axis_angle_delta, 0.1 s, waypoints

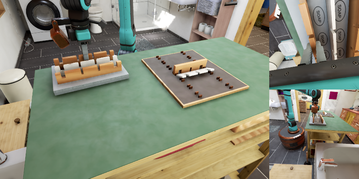R 621 -129 925, -3 -4 -100, 90 44 -5, 12. Base. Camera 1261 112 1253, -79 -4 -62, -5 100 0

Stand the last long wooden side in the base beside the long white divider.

position: -0.1 -0.1 -0.5; rotation: 0.82 -0.57 0.01 3.0; gripper: 0.0
base: 0.0 0.0 0.0
